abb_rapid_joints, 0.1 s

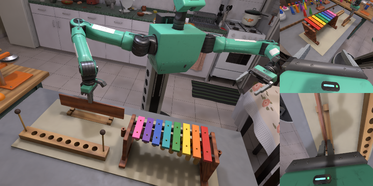R joints 73 118 -86 125 -90 76 -53, 266 -587 151, 0 0 -100, 87 -49 0, 7. L joints 100 64 -89 109 136 -58 -49, 544 186 358, 6 -81 -59, -100 -7 0, 110. Torso joints 615. Base. Camera 1070 -603 811, -75 29 -60, 29 95 10
T_ROB_R: MoveAbsJ [73.4,118.5,-86.3,125.3,-89.9,76.3,-53.5], vmax, fine, tool0;
T_ROB_R: g_MoveTo 7.5;
T_ROB_L: MoveAbsJ [99.7,64.3,-88.9,109.2,135.6,-57.9,-49.3], vmax, fine, tool0;
T_ROB_L: g_MoveTo 110.0;
Set_torso [615.2];
Set_base [0.0,0.0,0.0];

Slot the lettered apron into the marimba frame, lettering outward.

T_ROB_R: MoveAbsJ [73.8,115.8,-80.6,128.9,-87.8,81.3,-47.1], vmax, fine, tool0;
T_ROB_R: g_MoveTo 0.2;
T_ROB_L: MoveAbsJ [99.6,64.3,-89.0,109.2,135.6,-57.9,-49.4], vmax, fine, tool0;
Set_base [0.0,0.1,0.0];
